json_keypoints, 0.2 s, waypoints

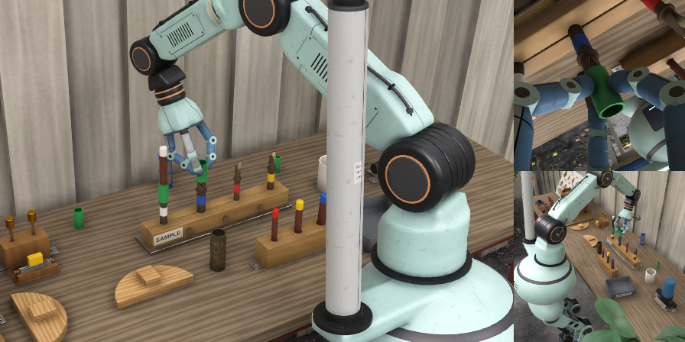R 467 120 149, -43 -17 -89, -72 -53 45, 18, tips 0 -14 143, 17 8 145, -17 8 145. Base. Camera -810 903 1046, 69 -51 -51, -56 -83 5
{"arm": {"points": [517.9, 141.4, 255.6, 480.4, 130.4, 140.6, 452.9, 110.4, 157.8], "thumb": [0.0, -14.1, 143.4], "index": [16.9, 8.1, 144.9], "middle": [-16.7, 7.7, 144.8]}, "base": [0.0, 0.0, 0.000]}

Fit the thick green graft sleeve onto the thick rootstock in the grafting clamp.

{"arm": {"points": [517.9, 141.4, 250.6, 475.2, 126.7, 138.8, 458.0, 114.2, 149.5], "thumb": [0.0, -11.8, 142.3], "index": [0.1, 4.8, 136.9], "middle": [-0.7, 4.7, 137.8]}, "base": [0.0, -0.1, 0.000]}
